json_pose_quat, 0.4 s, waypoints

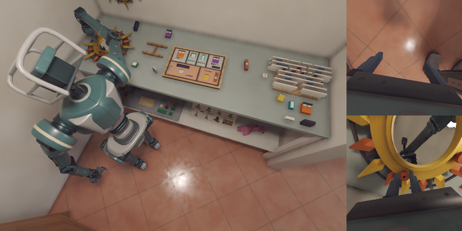R 570 -466 876, 1 0 -100, -79 62 0, 26. L 95 375 295, -1 1 -100, 0 -100 -1, 110. Base. Camera -559 97 1796, 25 -32 -91, -85 -53 -5
{"right": {"position": [0.570, -0.466, 0.876], "rotation": [0.005, -0.437, 0.899, 0.000], "gripper": 0.026}, "left": {"position": [0.095, 0.375, 0.295], "rotation": [0.005, -1.000, -0.001, 0.003], "gripper": 0.110}, "base": [0.000, 0.000, 0.000]}

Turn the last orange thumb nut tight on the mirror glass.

{"right": {"position": [0.571, -0.467, 0.876], "rotation": [0.004, 0.025, 1.000, -0.001], "gripper": 0.014}, "left": {"position": [0.096, 0.375, 0.295]}, "base": [-0.001, 0.000, 0.000]}
